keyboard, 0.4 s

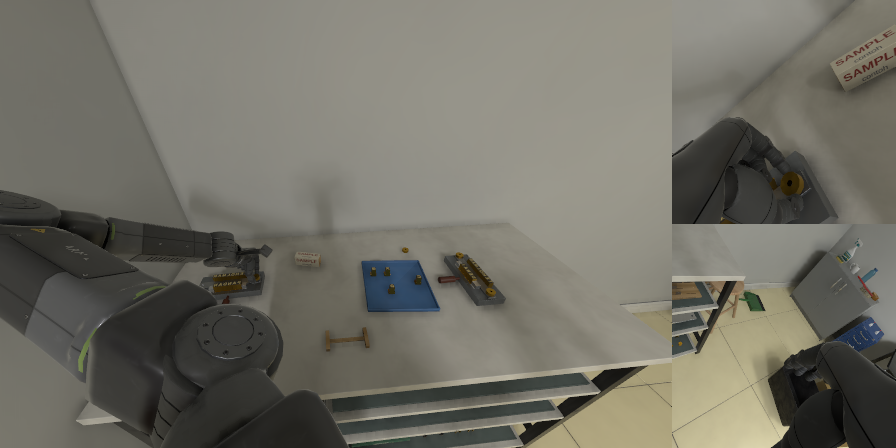R 482 264 -229, 1 100 0, 82 -1 57, 96, tips 15 -12 123, 21 106 124, 4 106 125, -13 107 122, -28 104 102. L -273 528 517, 0 100 0, 5 0 -100, 12, tips 15 -27 124, 15 -65 126, 7 -43 74, -10 -41 66, -21 -39 59. Base. Head 56 32. Camera 576, -1 54 84, 100 2 0

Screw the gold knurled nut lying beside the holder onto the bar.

L> r1 e11 x12 thumb 1 -11 -3 index 2 12 -4 middle 0 0 -3 ring 0 0 -3 little 0 0 -2
